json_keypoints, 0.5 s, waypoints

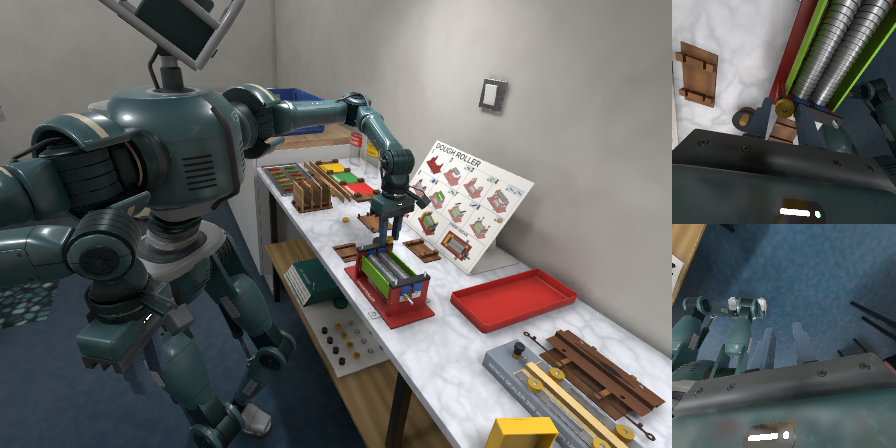R 270 -346 174, 0 1 -100, 26 -96 -1, 25. L 429 269 115, 1 0 -100, -54 -84 0, 33. Base. Camera 623 -551 597, -34 81 -48, 91 41 4
{"right": {"points": [269.3, -347.7, 294.4, 263.8, -324.6, 174.6, 275.6, -367.9, 174.1]}, "left": {"points": [428.8, 269.6, 235.2, 415.0, 246.9, 115.1, 444.0, 291.8, 115.2]}, "base": [0.0, 0.0, 0.000]}

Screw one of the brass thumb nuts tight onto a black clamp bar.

{"right": {"points": [268.8, -347.1, 294.6, 264.6, -324.7, 174.7, 276.3, -368.0, 174.6]}, "left": {"points": [429.6, 269.8, 235.2, 419.1, 244.9, 115.3, 440.8, 293.8, 115.2]}, "base": [0.0, -0.1, 0.000]}
